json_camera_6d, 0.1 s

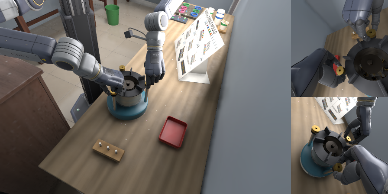R -126 -21 624, -10 63 77, 92 -24 31, 10, tips 15 30 124, 17 65 126, 6 45 63, -10 42 56, -22 42 51. L 11 -58 670, -9 63 77, -5 -78 63, 11, tips 14 -29 124, 16 -65 125, 7 -45 63, -10 -43 56, -22 -42 51. Base. Camera 649, 10 -63 -77
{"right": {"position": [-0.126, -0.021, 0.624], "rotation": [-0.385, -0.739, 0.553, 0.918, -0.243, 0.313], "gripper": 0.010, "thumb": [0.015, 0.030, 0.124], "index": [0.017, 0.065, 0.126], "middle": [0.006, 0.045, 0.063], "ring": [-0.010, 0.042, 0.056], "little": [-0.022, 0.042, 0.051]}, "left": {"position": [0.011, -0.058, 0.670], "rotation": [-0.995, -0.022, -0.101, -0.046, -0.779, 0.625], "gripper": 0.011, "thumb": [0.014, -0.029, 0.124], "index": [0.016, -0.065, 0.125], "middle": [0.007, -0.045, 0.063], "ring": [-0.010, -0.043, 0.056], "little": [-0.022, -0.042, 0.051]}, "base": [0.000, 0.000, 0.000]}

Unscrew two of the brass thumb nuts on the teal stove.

{"right": {"position": [-0.127, -0.022, 0.625], "rotation": [-0.663, -0.619, 0.421, 0.742, -0.469, 0.479], "gripper": 0.000, "thumb": [0.018, 0.049, 0.117], "index": [0.019, 0.043, 0.118], "middle": [0.006, 0.045, 0.063], "ring": [-0.011, 0.042, 0.056], "little": [-0.021, 0.041, 0.051]}, "left": {"position": [0.012, -0.057, 0.670], "rotation": [-0.925, 0.233, -0.300, -0.368, -0.746, 0.556], "gripper": 0.000, "thumb": [0.018, -0.049, 0.118], "index": [0.018, -0.046, 0.119], "middle": [0.007, -0.045, 0.063], "ring": [-0.010, -0.043, 0.056], "little": [-0.021, -0.042, 0.051]}, "base": [0.000, 0.000, 0.000]}
